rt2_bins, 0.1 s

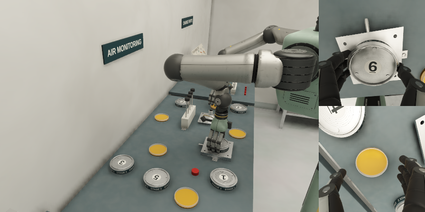R 595 -328 55, -1 1 -100, 1 100 1, 118, tips 0 -69 145, 23 67 146, 0 67 147, -23 67 147. L 338 102 41, -2 1 -100, 17 -99 -1, 102, tips 0 63 145, 23 -52 146, 0 -57 146, -23 -52 146. Base. Camera -90 949 681, 63 -65 -43, -72 -70 -1

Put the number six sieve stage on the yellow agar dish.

0 128 128 125 128 128 128 18 128 130 128 128 127 128 128 127 128 128 128 128 128 128 128 129 128 128 78 128 132 128 128 125 128 128 125 129 128 126 128 128 128 128
